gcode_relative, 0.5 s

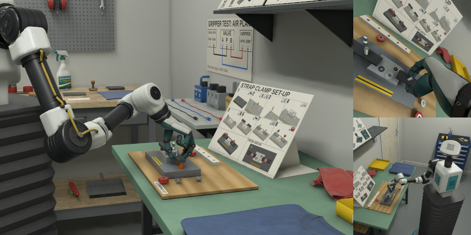R 411 -399 74, 0 0 -100, 82 -57 0, 27, tips 15 24 124, 24 66 125, 6 67 126, -10 43 56, -22 42 51. Base. Camera -741 -1287 481, 77 60 -19, 61 -79 0

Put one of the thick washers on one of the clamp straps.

G91 G1 X0.0 Y0.0 Z0.0 A0.0 B0.0 C0.0 S36.4
M100 (thumb) -0.1 -0.2 0.0
M100 (index) -0.1 2.9 0.1
M100 (middle) 0.0 3.3 0.0
M100 (ring) 0.4 -1.9 7.3
M100 (little) -0.2 -2.1 7.5
